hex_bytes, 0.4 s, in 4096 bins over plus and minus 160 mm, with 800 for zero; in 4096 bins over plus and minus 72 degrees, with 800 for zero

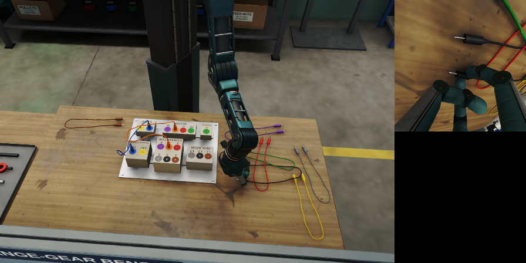R 163 1013 599, 34 94 -7, 92 -35 -19, 24, tips 0 30 107, 18 10 152, -10 6 151. Base. Camera 1866, 0 77 63, 100 0 0

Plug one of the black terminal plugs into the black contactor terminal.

8028067FB800800800F9280080080070676F77B8777B679D800800800
